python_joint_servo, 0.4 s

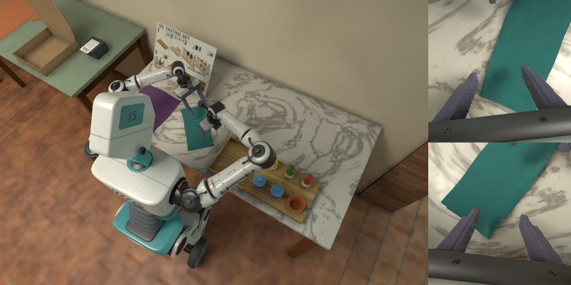R joints 121 37 -115 110 -65 61 -5, 436 -80 74, 8 29 -95, 93 -36 -3, 73. L joints 95 22 -85 71 -72 85 -63, 535 39 73, -7 -34 -94, -93 37 -7, 80. Torso joints 225. Base. Camera -157 -509 1246, 40 28 -87, 47 -88 -6
right.servo_j([2.114, 0.649, -1.999, 1.921, -1.134, 1.062, -0.081])
right.gripper.move(0.073)
left.servo_j([1.650, 0.383, -1.481, 1.236, -1.263, 1.490, -1.098])
left.gripper.move(0.080)
torso.move(0.225)
base.move(0.000, 0.000, 0.000)

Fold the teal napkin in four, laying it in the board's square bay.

right.servo_j([1.970, 0.569, -1.898, 1.694, -1.021, 1.159, -0.627])
right.gripper.move(0.080)
left.servo_j([1.653, 0.626, -1.508, 1.692, -1.349, 1.246, -0.494])
torso.move(0.224)
